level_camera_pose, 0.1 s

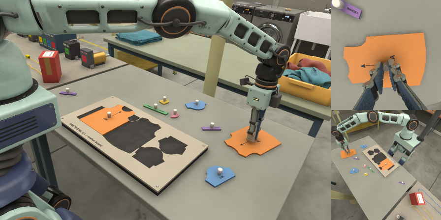R 333 480 664, 4 100 -3, 70 0 72, 13. Base. Camera 498, 4 52 85, 100 -7 0
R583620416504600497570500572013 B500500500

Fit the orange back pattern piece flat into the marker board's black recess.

R583617416504600497570500571000
